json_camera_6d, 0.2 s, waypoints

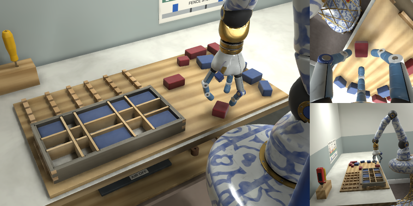R 200 -22 951, 0 80 60, -56 -50 66, 54, tips 0 -35 147, 30 18 147, -31 18 147. Base. Camera 1427, 0 -80 -60
{"arm": {"position": [0.200, -0.022, 0.951], "rotation": [-0.825, 0.343, -0.448, -0.564, -0.496, 0.660], "gripper": 0.054, "thumb": [0.000, -0.035, 0.147], "index": [0.030, 0.018, 0.147], "middle": [-0.031, 0.018, 0.147]}, "base": [0.000, 0.000, 0.000]}

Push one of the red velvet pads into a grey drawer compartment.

{"arm": {"position": [0.200, -0.017, 0.955], "rotation": [-0.825, 0.344, -0.448, -0.565, -0.495, 0.660], "gripper": 0.055, "thumb": [0.000, -0.035, 0.147], "index": [0.031, 0.017, 0.147], "middle": [-0.031, 0.018, 0.147]}, "base": [0.000, 0.000, 0.000]}
